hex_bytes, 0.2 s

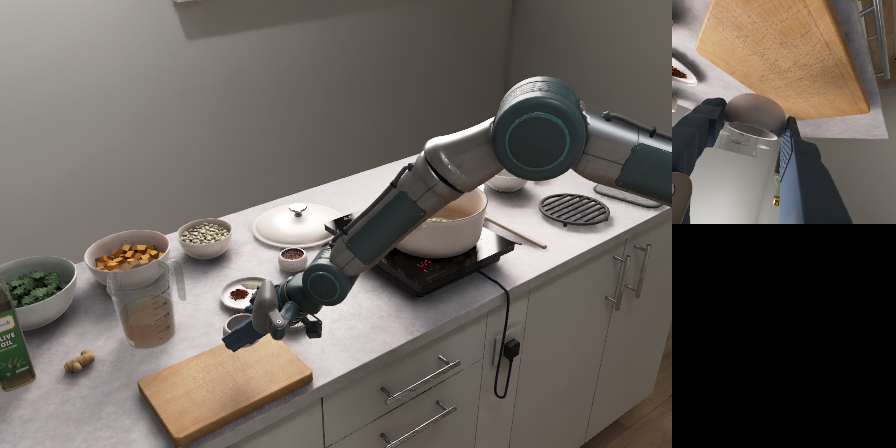R -198 699 897, -71 67 23, -30 0 -95, 67. Camera 808, -1 47 88, 100 3 0

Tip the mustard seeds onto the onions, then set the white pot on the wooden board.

8E88909237E27FE7F45C2
